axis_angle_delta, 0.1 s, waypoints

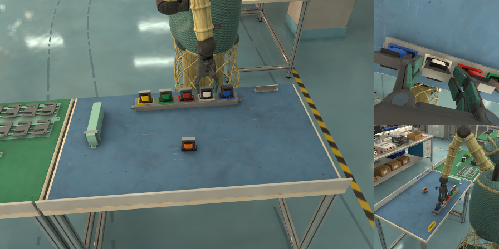R 504 -106 93, 1 1 -100, -9 -100 -1, 71. Base. Camera 1687 -350 1027, -71 8 -70, 15 99 -4

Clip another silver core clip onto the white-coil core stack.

position: 0.1 0.0 0.0; rotation: 0.30 0.95 0.06 0.4; gripper: 7.4
base: 0.0 0.0 0.0
